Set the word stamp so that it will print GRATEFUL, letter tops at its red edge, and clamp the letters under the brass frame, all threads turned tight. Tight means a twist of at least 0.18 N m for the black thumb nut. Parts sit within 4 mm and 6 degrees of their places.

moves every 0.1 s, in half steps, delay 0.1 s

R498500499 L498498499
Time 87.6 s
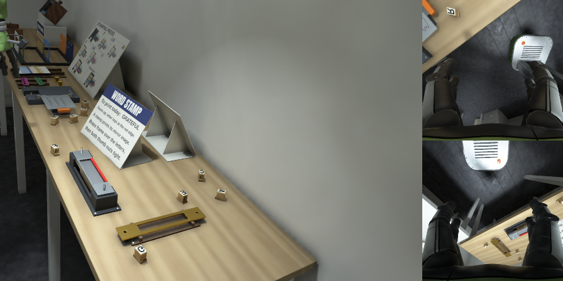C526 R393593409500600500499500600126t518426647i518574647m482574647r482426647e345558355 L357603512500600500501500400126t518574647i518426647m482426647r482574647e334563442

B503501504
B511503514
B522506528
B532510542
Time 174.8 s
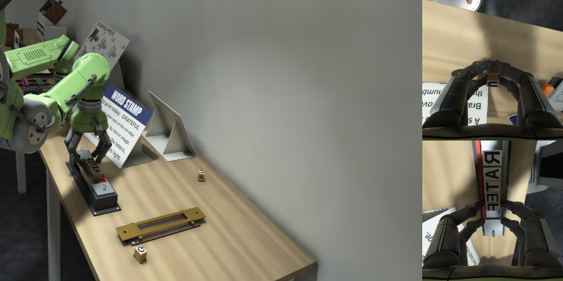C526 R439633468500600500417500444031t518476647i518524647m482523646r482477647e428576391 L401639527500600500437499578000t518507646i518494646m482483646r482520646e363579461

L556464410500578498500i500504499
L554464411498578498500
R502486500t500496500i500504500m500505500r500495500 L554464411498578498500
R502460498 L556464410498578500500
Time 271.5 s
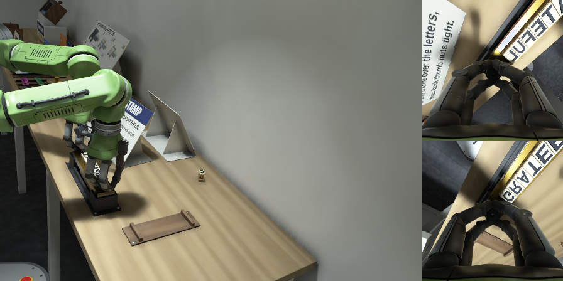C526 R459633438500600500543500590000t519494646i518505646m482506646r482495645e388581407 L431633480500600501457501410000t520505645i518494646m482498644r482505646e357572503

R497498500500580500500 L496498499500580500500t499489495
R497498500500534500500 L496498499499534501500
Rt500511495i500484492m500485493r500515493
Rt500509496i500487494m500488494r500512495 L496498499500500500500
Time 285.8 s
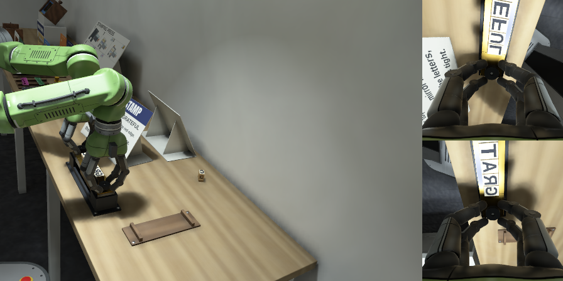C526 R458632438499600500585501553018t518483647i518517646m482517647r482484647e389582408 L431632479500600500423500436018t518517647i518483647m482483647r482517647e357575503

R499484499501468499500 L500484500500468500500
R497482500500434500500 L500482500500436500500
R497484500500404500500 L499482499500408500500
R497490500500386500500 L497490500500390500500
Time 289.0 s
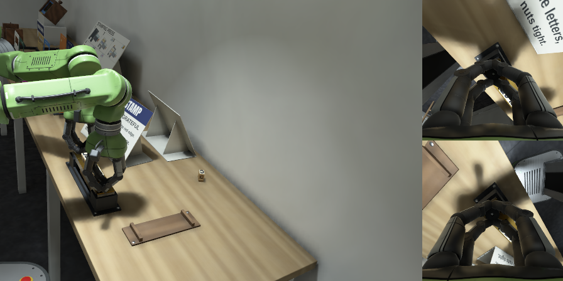C526 R458633438499600500401500516000t519493646i518505645m482504645r482496645e388574407 L431633479500600500599500488000t520503645i518497646m482498645r482505646e359583502

R499496499499624499500m500483491r500517491 L497496500499618499500m500515492
R499498499500624500500e501506501 L499498499499618499500r500482490e496496501
R499496499501624499500 L499498499499618499500
R497496500500624500500 L499496499500618500500
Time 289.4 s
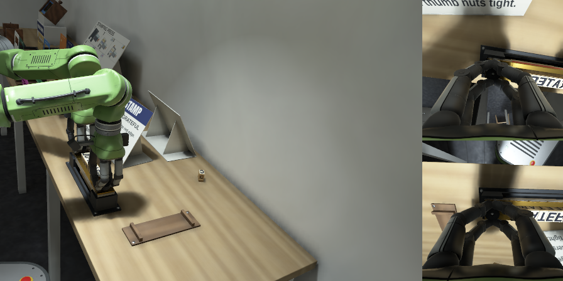C526 R459632438500600500458500591000t519494645i518505645m482503646r482497645e388577407 L431633479500600500549500413000t520501645i518495647m482498645r482505645e358581502

R497498500500624500500 L497498500500620500500
R497498500500624500500 L499498499500620500500i500520489
R496496499501624499500 L499498499500618500500
R496496499500624500500 L496498499500620500500
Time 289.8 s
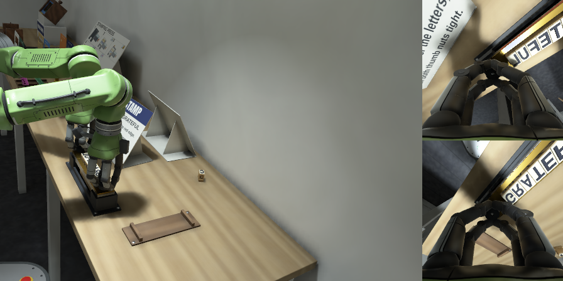C526 R459633438500600499533501594000t519494645i518505645m482503646r482497645e389579407 L431633479500600500478500402000t520501644i518495647m482498645r482505645e358579502

R496496499500618500500 L496496499500614500500
R497498500500580500500m500482490e501508501 L496498499500576500500e499480501
R497498500500534500500 L497498500500534500500
Rt499510495
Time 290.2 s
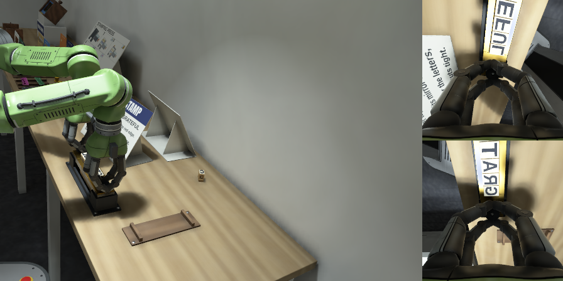C526 R459633438500600499585500553000t519496645i518504645m482503645r482497645e389582408 L431632479500600500424501436000t520501644i518495647m482498645r482505645e357576503

R497496500500500500500t499506497i500490495m500488494r500511494
Ri500489495m500487494r500512494
Rt499507497i500488494m500486493r500514493
hold
Rm500485492 L496496499
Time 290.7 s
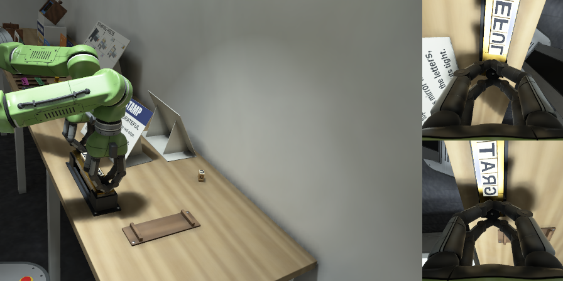C526 R459632438500600499585501552000t519496645i518504645m482503646r482497645e389581408 L431632480500600500423501437000t520501644i518495647m482498645r482505645e357576503

Rt499508496i500487493r500515492
hold
hold
Rt499507496i500488494m500487493r500513493 Lt499492496i500519490m500513493r500484492
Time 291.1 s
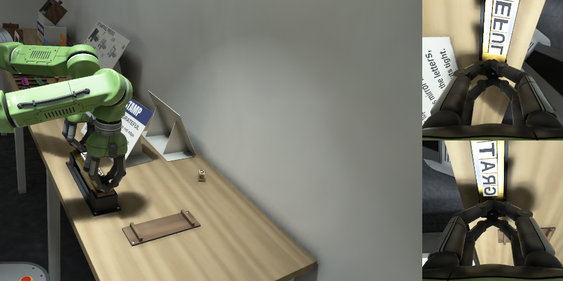C526 R459632438500600499585501553000t519496645i518504645m482503646r482497646e389581408 L431632479500600500423501436000t520501644i518495647m482498645r482504645e357576503

Rt499500499i500497498m500497497r500504497 Lt499501499i500508494m500504497r500494496
Rt499492501i500508501m500509500r500492500 Lt499511502i500495499m500491501r500507500
Rt499489501i500512501m500514501r500487501 Lt499515502i500489500m500486502r500512501
Rt499489502i500512502m500515502r500486502 Lt499516503i500487501m500485502r500513501
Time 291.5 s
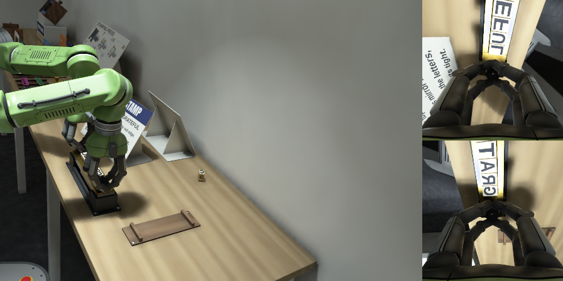C526 R459632438500600499585501553000t519492645i518507645m482505645r482494645e389581408 L431632479500600500423500436000t520506645i518493645m482495645r482507645e357576503

Rt499491502i500511502m500513502r500487502 Lt499510502i500489501m500486502
Rt500497501i500506501m500506501r500495501 Lt499502500i500491500m500490501r500504500
Rt500501500i500501500m500501500r500500499 Li500498500m500498500r500500501
Ri500498500m500498500r500502500 Li500502500m500502500
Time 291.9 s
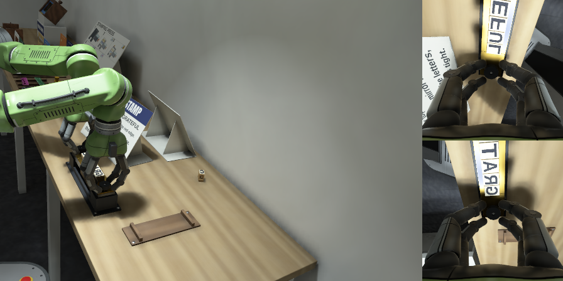C526 R458632438500600499585501552021t518482647i518519647m482519647r482481647e389581408 L430632479500600500423500436022t518518647i518480647m482480647r482518646e357575503

Lt500499500m500504500r500499500
Rm500498500r500501500
L499498499
R497494500501494499500 L499494499500492500500
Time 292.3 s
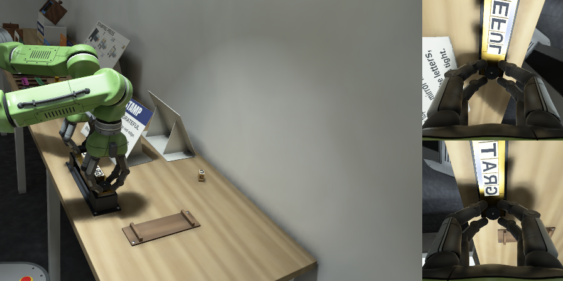C526 R459632438500600499585501552017t518484647i518517647m482517647r482483647e389581408 L431632479500600501423500436018t518517647i518483647m482483647r482517646e357575503

R497486500501478499500 L499488499500478500500
R499482499500452500500 L497482500500454500500
R499484499499418501500 L497482500500420500500
R499486499500394500500 L497486500500396500500
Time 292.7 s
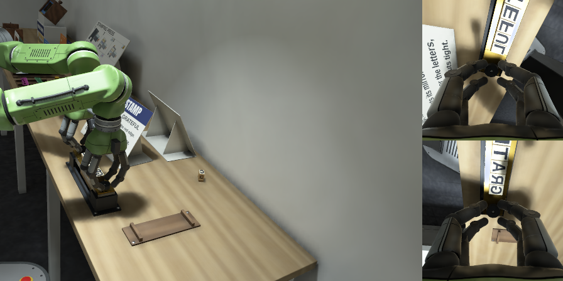C526 R459629438500600500564500577017t518484647i518517647m482517647r482483647e389580408 L430629479500600500447500415018t518517647i518483647m482483647r482517646e358576503

R497492500500384500500 L500492500500388500500
R497496500500382500500 L499498499500388500500
R497500500500380500500 L499500499500388500500
R500498500500380500500 L499498499501386499500
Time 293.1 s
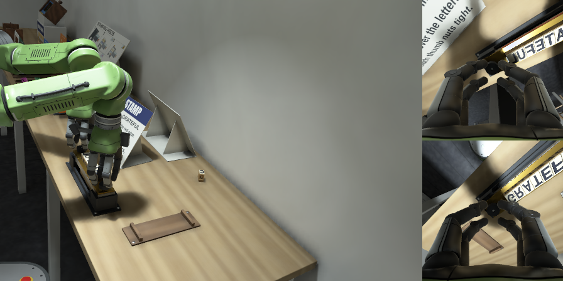C526 R458628438500600500497500600017t518484647i518517647m482517647r482483647e389578408 L431628479500600500513500401018t518517647i518483647m482483647r482517646e358577502

R500498500500382500500 L497498500500386500500
R497498500500382500500 L497500500500386500500
R497500500500382500500 L499500501500386500500
R497500500500380500500 L499498499500386500500
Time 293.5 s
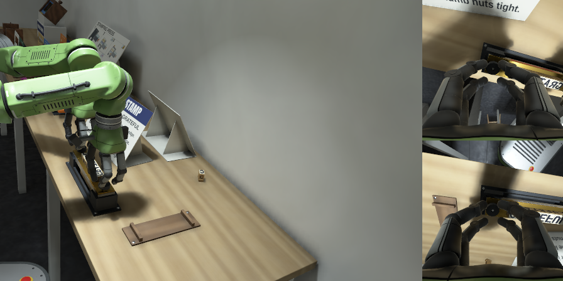C526 R458628438500600500424500565017t518484647i518517647m482517647r482483647e389575407 L431628479500600500581500441018t518517647i518483647m482483647r482517646e358580502

R499498499500382500500 L499498499500386500500
R499498499500382500500 L499500499501388501500
R499498499500382500500 L499500499500386500500
R497500500500380500500 L497498500500386500500
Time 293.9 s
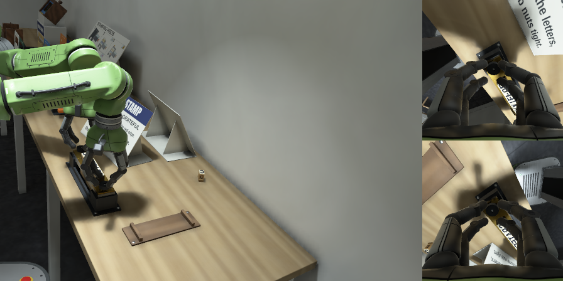C526 R459628438500600500401500486017t518484647i518517647m482517647r482483647e388573407 L431629479500600500599500517018t518517647i518483647m482483647r482517646e359583502

R497500500500382500500 L497498500500386500500
R497504500501402499500 L500504500500408500500
R497514500501446499500 L500516500500448500500
R499520499t500506500i500494500m500495500r500505500 L497522500t500495500i500505500m500505500r500496500
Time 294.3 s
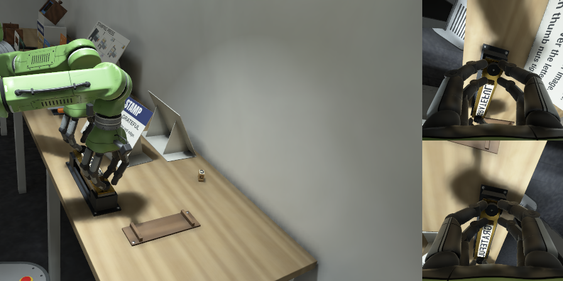C526 R458629438500600500436500423017t518484647i518517647m482517647r482483647e388570407 L431629479500600500564500577018t518517647i518483647m482483647r482517646e359585502

R500516500 L497516500
Rt500506500i500494500m500495500r500505500 L499508499t500495500i500505500m500506500r500496500
R497502500500500500500t500506500i500494500m500494500r500505500 Lt500495500i500505500m500506500r500495500
Rt500506500i500494500m500494500r500505500 L497500500t500495500i500505500m500506500
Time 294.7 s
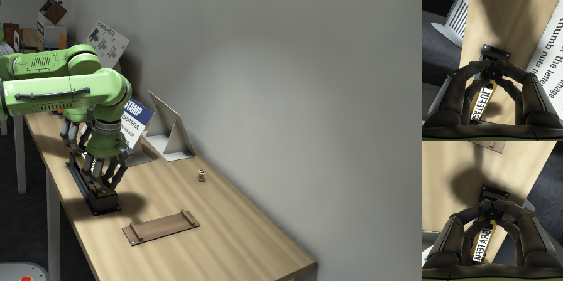C526 R459632438500600500438500422005t518490647i518511647m482512647r482488647e388571407 L431632479500600500562500579008t518512647i518488647m482489647r482513646e359586502

Ri500494500m500494500r500505500 Lt500495500i500505500m500506500r500495500
R497500500500522500500t500505498i500494498m500494498r500505498 L497498500500522500500t500494500i500506500r500501500
R496500499500568500500t500515492i500479489m500480489r500520490 L497500500500566500500t500495497i500507497m500508496r500493497
R499500499500606500500t500524485i500467477m500468478r500532479 L497500500500602500500t500486492i500520489m500522488r500478489
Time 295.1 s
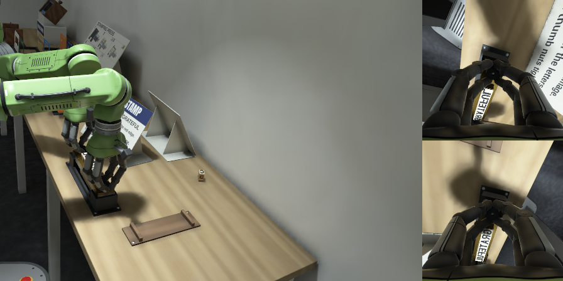C526 R459632438500600500430500429000t519493648i518507647m482508647r482491647e388571407 L431632479500600500570500572000t518507648i518492647m482493648r482512647e359586502

R499498499500622500500t500525484i500466476m500467477r500532478 L497500500500616500500t500476486i500533478m500534478r500464479
R500496500499624499500t499525484i500466475m500466476r500534476 L499498499501618499500t500473483i500537473m500537473r500462474
R500496500499624499500m500469478 L497496500501618499500t499476485i500533476m500532476r500466476
R500496500500624500500 L497496500500618500500m500532476r500465476
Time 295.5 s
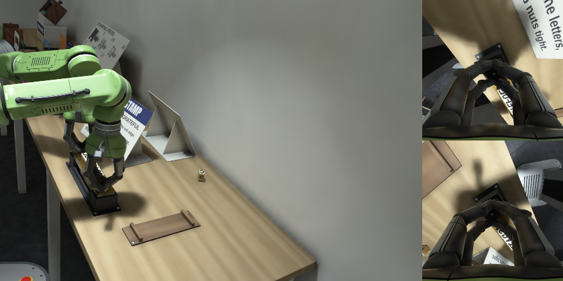C526 R458633438500600499401500516000t520497645i518503645m482501643r482496645e388575407 L431633479500600501599500489000t520502645i518497645m482499644r482506645e358583502

R499496499501624499500 L499496499500620500500
R499496499501624499500 L500496500500620500500
R499496499500624500500i500465474 L499496499499620499500
R499496499500624500500 L499498499499618499500r500464475
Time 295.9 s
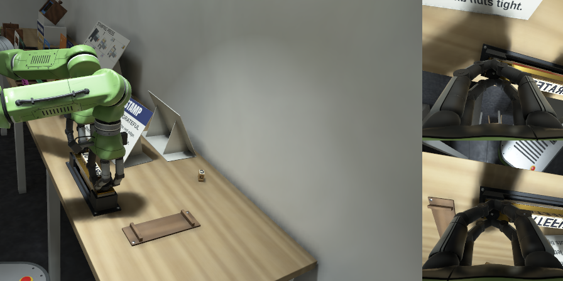C526 R459633438500600500449500586000t520499644i518505646m482501643r482495645e388578407 L431632479500600500558500418000t520501644i518495646m482500644r482507646e358581502

R497496500500624500500i500464473 L499498499500618500500i500536474
R497496500500624500500 L499498499500618500500
R497498500500624500500 L497498497500618500500
R497498500500624500500 L496498499499620501500i500537473
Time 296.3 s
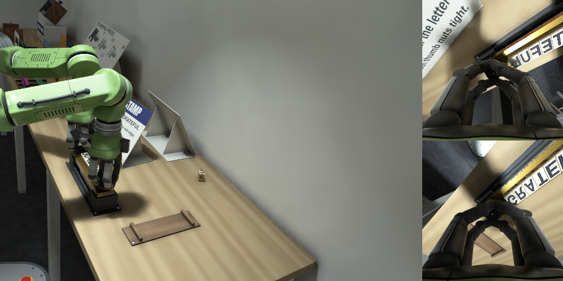C526 R459632438500600500523501597000t520499644i518506647m482501643r482495645e389580408 L431632479500600500489500401000t520500644i518494647m482500644r482507646e358579503

R497498500501624499500 L496498499500620500500
R497496500500602497500r500534476 L496498499500598500500i500538472
R497496500499556499500t498521486 L496498499500554500500t498482488
hold
